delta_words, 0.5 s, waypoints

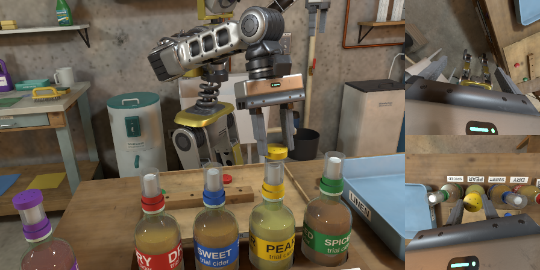R 118 236 500, 9 95 -28, -95 0 -32, 41. L 403 102 1157, 0 100 0, -57 0 -82, 110. Base. Camera 529, -2 38 92, 100 5 0

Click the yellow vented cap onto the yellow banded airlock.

R down 20 tipright 1 close 14 L right 0 B500500500
